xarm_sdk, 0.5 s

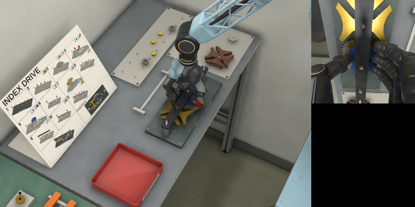R 624 -68 64, -1 0 -100, 100 1 -1, 41, tips 0 -34 175, 30 30 178, 0 31 178, -30 29 178. Base. Camera 154 940 1371, 32 -54 -78, -86 -51 0
arm.set_servo_cartesian([623.7, -68.2, 64.0, -179.5, -0.1, 90.6])
arm.set_gripper_position(231)
arm.move_thumb(0.0, -33.9, 175.4)
arm.move_index(30.3, 30.4, 178.4)
arm.move_middle(0.0, 30.8, 178.2)
arm.move_ring(-30.3, 29.4, 177.9)
base.move(0.0, 0.0, 0.0)

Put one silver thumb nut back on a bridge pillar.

arm.set_servo_cartesian([623.3, -67.7, 112.5, -179.5, 0.0, 90.6])
arm.set_gripper_position(267)
arm.move_thumb(0.0, -37.3, 175.4)
arm.move_index(30.3, 33.9, 177.8)
arm.move_middle(0.0, 34.8, 177.7)
arm.move_ring(-30.3, 34.3, 177.9)
base.move(-0.1, 0.0, 0.0)
